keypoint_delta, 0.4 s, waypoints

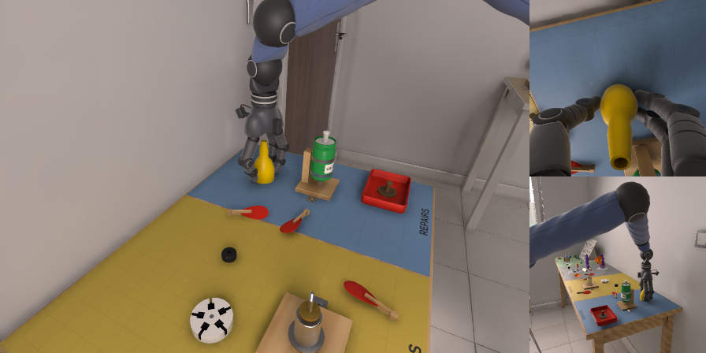R -1 409 680, -1 100 0, 66 0 75, 50, tips 0 -37 176, 15 36 178, -15 36 178. Base. Camera 436, 0 54 84, 100 -1 0

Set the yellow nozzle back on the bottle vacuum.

R500483500511500512490501489t500528491i500477494m500477494 B500500500
